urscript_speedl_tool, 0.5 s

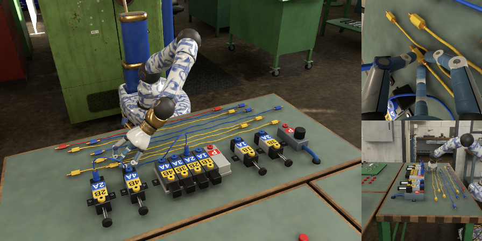R -243 683 831, -67 69 -27, 64 72 26, 19, tips 0 -19 147, 15 5 145, -16 7 146. Base. Camera 701, -2 53 85, 100 3 0

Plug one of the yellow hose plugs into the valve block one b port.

speedl(in_tool([0.000, 0.000, 0.000, 0.00, 0.00, 0.00]), a=5)
rq_move(255)
set_thumb([0.000, 0.006, 0.000])
set_index([-0.057, -0.030, -0.030])
set_middle([0.031, -0.017, -0.014])
set_base([0.000, 0.000, -0.002])
